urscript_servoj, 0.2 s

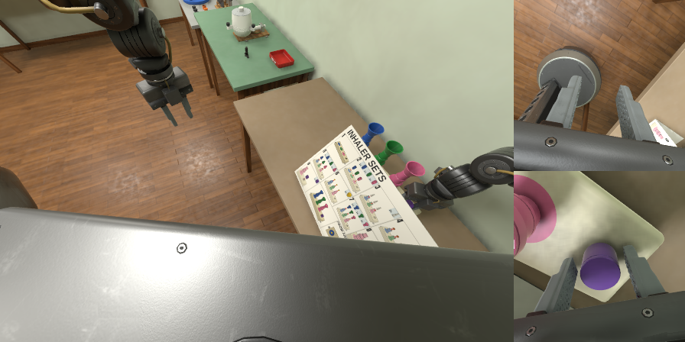R joints 87 76 -122 104 -57 -9 -49, 361 -535 910, 0 0 -100, -26 -96 0, 53. L joints 123 36 -117 118 -72 20 34, 471 261 1171, 0 0 -100, 71 -71 0, 40. Torso joints 863. Camera 115 6 1540, 47 4 -88, 9 -100 0
servoj([1.5227, 1.3234, -2.1249, 1.8235, -0.9895, -0.1565, -0.8468]) # right
rq_move(132) # right
servoj([2.1404, 0.6338, -2.0432, 2.0588, -1.2551, 0.3412, 0.5870]) # left
rq_move(162) # left
set_torso([0.863])

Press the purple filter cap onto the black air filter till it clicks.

servoj([1.5226, 1.3217, -2.1255, 1.8220, -0.9910, -0.1553, -0.8463]) # right
